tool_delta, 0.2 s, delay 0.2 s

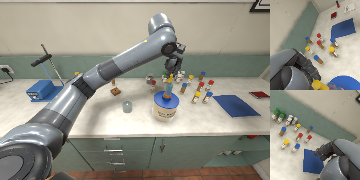R 461 168 240, 0 100 0, 36 0 93, 96, tips 17 -13 122, 29 106 123, 6 107 125, -18 107 121. L 172 250 434, -1 100 0, -78 -1 -62, 15, tips 17 -28 124, 25 -61 124, 6 -57 125, -13 -41 58. Head 21 39. Camera 544, 0 62 78, 100 0 0

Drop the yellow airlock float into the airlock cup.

R501500500500500500500 L504497502501500500485t500494499i500502499m500503499r500500500
